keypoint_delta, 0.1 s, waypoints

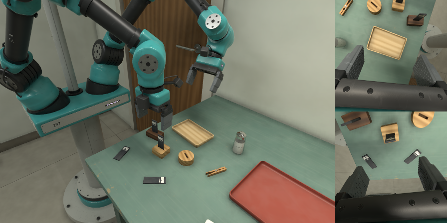R -44 350 517, 2 100 0, 76 -1 -65, 94. L 124 307 674, -37 83 -41, -75 0 66, 94. Camera 1313, 0 53 85, 100 0 0

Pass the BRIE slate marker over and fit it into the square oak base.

R490487491499499500501500502 L500500500
